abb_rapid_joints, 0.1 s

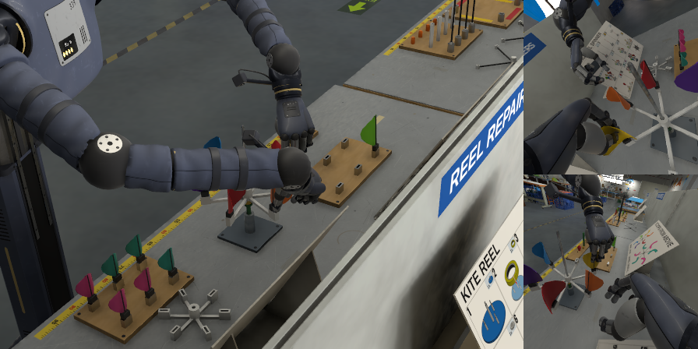R joints 66 20 -78 53 114 -67 -43, 574 -45 209, -40 15 -90, 34 94 0, 33, tips 15 23 124, 24 70 125, 6 70 125, -10 40 66, -21 39 59. L joints 65 47 -89 96 83 -37 -19, 529 130 189, 2 -3 -100, -46 89 -4, 0, tips 15 -41 124, 24 -51 125, 6 -52 125, -10 -43 56, -22 -41 51. Torso joints 785. Base. Camera 983 -1290 1139, -29 78 -55, 95 31 -5
T_ROB_R: MoveAbsJ [66.5,20.3,-78.0,52.9,114.3,-67.0,-42.9], vmax, fine, tool0;
T_ROB_R: g_MoveTo 32.7;
T_ROB_R: Set_thumb [15.2,22.7,124.1];
T_ROB_R: Set_index [23.8,70.4,125.1];
T_ROB_R: Set_middle [6.0,70.3,124.9];
T_ROB_R: Set_ring [-9.7,40.4,65.6];
T_ROB_R: Set_little [-21.3,39.2,59.1];
T_ROB_L: MoveAbsJ [65.2,47.3,-88.6,95.7,83.5,-37.3,-19.3], vmax, fine, tool0;
T_ROB_L: g_MoveTo 0.0;
T_ROB_L: Set_thumb [15.1,-41.2,123.7];
T_ROB_L: Set_index [23.7,-50.9,125.2];
T_ROB_L: Set_middle [6.2,-51.5,124.8];
T_ROB_L: Set_ring [-9.8,-42.9,55.7];
T_ROB_L: Set_little [-21.6,-41.5,50.8];
Set_torso [784.6];
Set_base [0.0,0.0,0.0];

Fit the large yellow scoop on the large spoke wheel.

T_ROB_R: MoveAbsJ [66.5,20.3,-78.0,52.9,114.3,-67.0,-42.8], vmax, fine, tool0;
T_ROB_R: g_MoveTo 33.1;
T_ROB_R: Set_thumb [15.3,22.4,124.2];
T_ROB_R: Set_index [23.8,70.6,125.2];
T_ROB_R: Set_middle [6.0,70.5,124.9];
T_ROB_R: Set_ring [-9.7,40.5,65.5];
T_ROB_R: Set_little [-21.1,39.2,59.0];
T_ROB_L: MoveAbsJ [65.2,44.5,-87.4,91.6,91.6,-40.4,-32.0], vmax, fine, tool0;
T_ROB_L: Set_thumb [17.1,-56.2,117.7];
T_ROB_L: Set_index [21.2,-41.9,121.3];
T_ROB_L: Set_middle [5.6,-45.2,121.6];
T_ROB_L: Set_ring [-9.9,-43.1,55.3];
T_ROB_L: Set_little [-21.0,-40.6,51.6];
